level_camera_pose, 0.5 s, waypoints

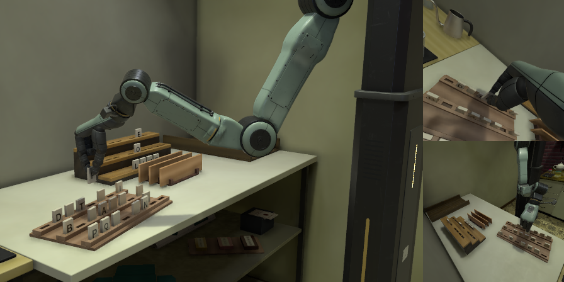R -317 329 1222, -5 100 2, -88 -6 48, 0, tips 19 45 149, 22 68 151, 8 52 79, -13 50 70. Base. Camera 477, 0 20 98, 100 -1 0
R421582555495600502412494548000t500500500i500500500m500500500r500500500 B500500500

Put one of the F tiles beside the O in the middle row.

R424576587496600502412495546000t501507498i501493498m500501499r500501499
